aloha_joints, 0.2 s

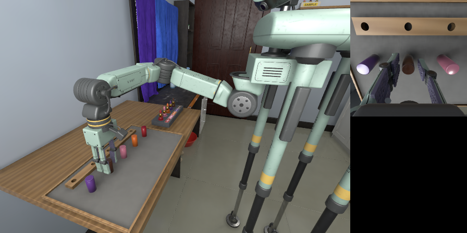R joints 8 106 -91 93 -74 89 -93, 643 339 44, 0 0 -100, -4 -100 0, 38. Torso joints 555. Base. Camera 313 681 419, 25 -87 -43, -96 -29 1
[0.147, 1.844, -1.582, 1.626, -1.298, 1.548, -1.626, 0.32, 0.555, 0.000, 0.000, 0.000]

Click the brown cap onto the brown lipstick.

[0.147, 1.844, -1.582, 1.626, -1.298, 1.548, -1.627, 0.11, 0.554, 0.000, 0.000, 0.000]
